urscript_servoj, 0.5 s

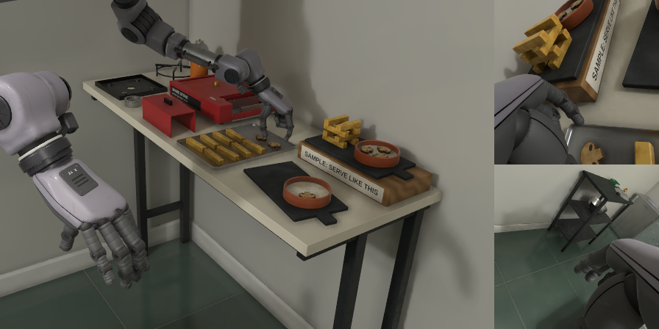R joints 3 27 114 23 -78 11, 491 -382 218, 0 0 -100, 100 0 0, 96, tips 15 -12 123, 26 105 124, 5 106 125, -16 106 122, -40 102 103. L joints -12 37 88 29 -40 13, 412 521 45, 0 0 -100, -99 -17 0, 31, tips 15 -15 124, 23 -78 125, 5 -43 74, -11 -40 66, -27 -38 59. Torso joints 642. Base. Camera 884 -860 652, -34 83 -44, 92 40 5
servoj([0.0602, 0.4790, 1.9913, 0.4041, -1.3668, 0.1934]) # right
rq_move(0) # right
set_thumb([0.015, -0.012, 0.123]) # right
set_index([0.026, 0.105, 0.124]) # right
set_middle([0.005, 0.106, 0.125]) # right
set_ring([-0.016, 0.106, 0.122]) # right
set_little([-0.040, 0.102, 0.103]) # right
servoj([-0.2092, 0.6422, 1.5302, 0.5084, -0.6910, 0.2208]) # left
rq_move(174) # left
set_thumb([0.015, -0.015, 0.124]) # left
set_index([0.023, -0.078, 0.125]) # left
set_middle([0.005, -0.043, 0.074]) # left
set_ring([-0.011, -0.040, 0.066]) # left
set_little([-0.027, -0.038, 0.059]) # left
set_torso([0.642])
set_base([0.000, 0.000, 0.0000])

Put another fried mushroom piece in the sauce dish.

servoj([0.0606, 0.4781, 1.9914, 0.4021, -1.3675, 0.1926]) # right
servoj([-0.2121, 0.6491, 1.4998, 0.5438, -0.6616, 0.1799]) # left
rq_move(173) # left
set_index([0.023, -0.077, 0.125]) # left
set_ring([-0.012, -0.040, 0.065]) # left
set_little([-0.027, -0.038, 0.058]) # left
set_base([0.000, 0.000, -0.0003])
